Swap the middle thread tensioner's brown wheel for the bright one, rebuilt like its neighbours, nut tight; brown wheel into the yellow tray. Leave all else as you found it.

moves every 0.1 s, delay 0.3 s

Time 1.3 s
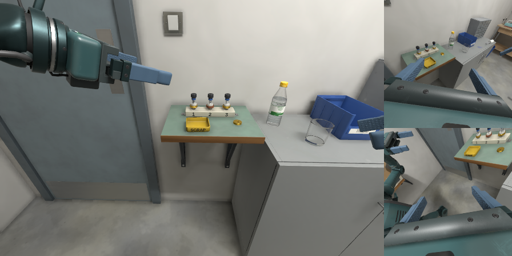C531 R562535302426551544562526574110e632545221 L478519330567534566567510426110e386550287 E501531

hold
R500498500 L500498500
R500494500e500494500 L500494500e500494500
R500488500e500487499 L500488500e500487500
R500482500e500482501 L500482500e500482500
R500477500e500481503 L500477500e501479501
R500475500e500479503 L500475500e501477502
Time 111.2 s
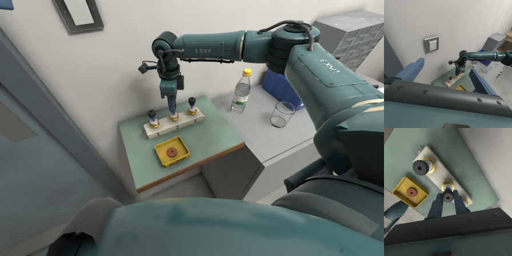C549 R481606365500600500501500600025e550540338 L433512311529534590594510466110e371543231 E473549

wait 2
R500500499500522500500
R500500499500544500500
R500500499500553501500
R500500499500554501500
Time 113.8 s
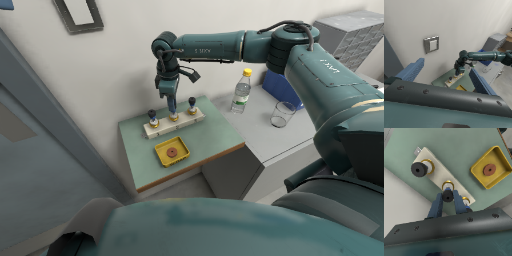C549 R481606364500600500492500400025e550540338 L433512311529534590594510466110e371543230 E473549

R500500501500496500500
R500500501500478500500
R500500500500458500500
R501500500501448500500
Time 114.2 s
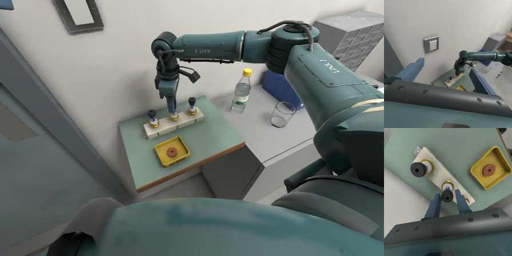C549 R481606364501600500493500400034e550540338 L433512311529534590594510466110e371543230 E473549

R500500500501446499500
R500500500500446499500
R500500500500446499500
R500500500501446499500
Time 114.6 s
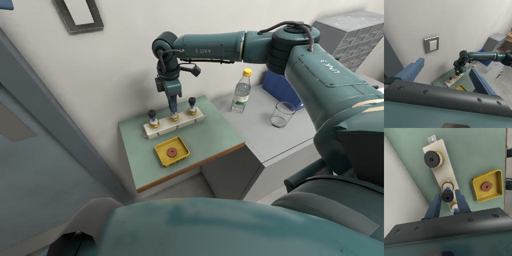C549 R481606364500600500543500410034e550541338 L433512311529534590594510466110e371543230 E473549

R500500500501446499500e500498500
R500500500500446499500
R500500500500446499500
R500500500500446499500
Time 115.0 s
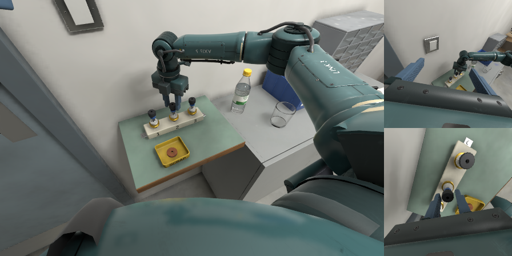C549 R481606364500600500595500467034e550541338 L433512311529534590594510466110e371543230 E473549

R500500500500445499500
R500500500500446499500
R500500500501446500500
R500500500501446500500
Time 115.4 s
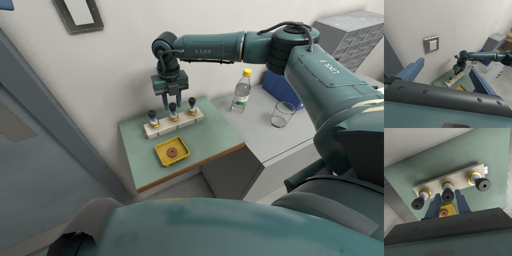C549 R481606364500600500589500545034e550541338 L433512311529534590594510466110e371543230 E473549

R500500500500446499500
R500500500500446499500e500497500
R500500500500446499500
R500500500500446499500
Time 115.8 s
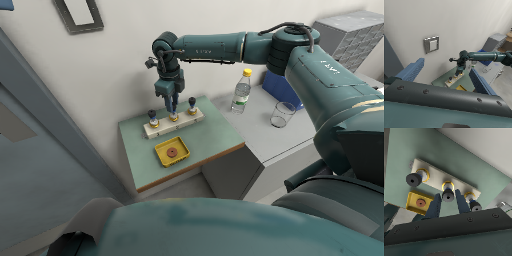C549 R481606364500600500530500595034e550541338 L433512311529534590594510466110e371543230 E473549

R500500500500446499500
R500500500501446499500
R500500500501445499500
R500500500500446499500
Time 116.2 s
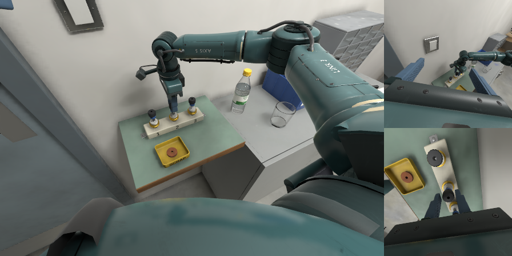C549 R481606364500600500453500588034e550540338 L433512311529534590594510466110e371543230 E473549

R500500500500446499500
R500500500500446499500
R500500500500446499500
R500500500500446499500
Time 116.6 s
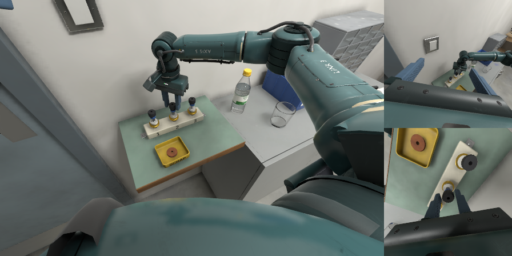C549 R481606364500600500404500527034e550541338 L433512311529534590594510466110e371543231 E473549

R500501500500449499500
R500500500500468500500
R500500500500488500500
hold
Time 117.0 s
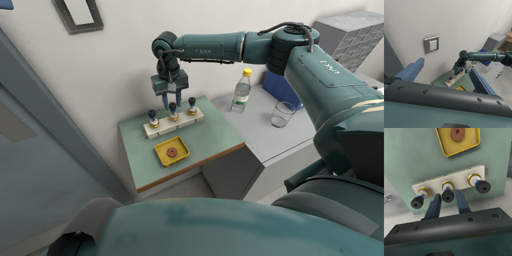C549 R481606364500600500413500450034e550541338 L433512311529534590594510466110e371543230 E473549

hold
R500500500500500500486
hold
hold
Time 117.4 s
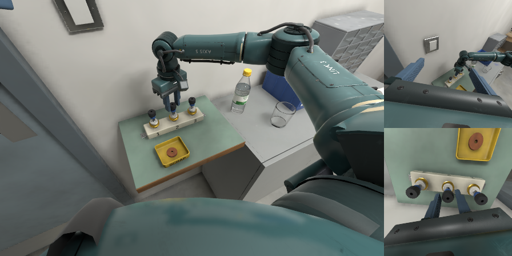C549 R481606364500600500431500427034e550541338 L433512311529534590594510466110e371543230 E473549

hold
R500500500500504500500e500497500
R500500500500523500492e499497500
R500500500500542501500
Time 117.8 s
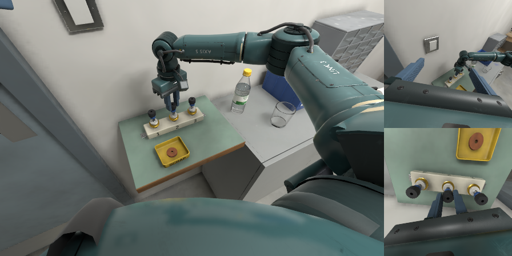C549 R481606364500600500431500427026e550541338 L433512311529534590594510466110e371543230 E473549

R500500500500552501500
R500500500500554501500
R500500500500554501500
R500500500500554502500e501498500 Le500499500
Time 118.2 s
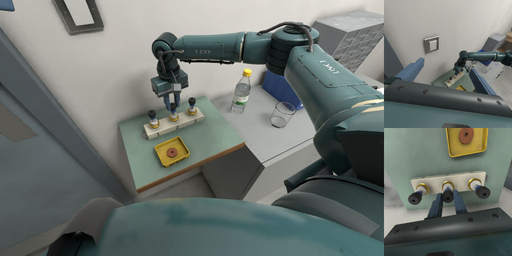C549 R481607364500600500412500452025e550541338 L433512311529534590594510466110e371544230 E473549

R500500500500554502500
R500500500500554502500
R501500500500555502500
R501500500500555502500
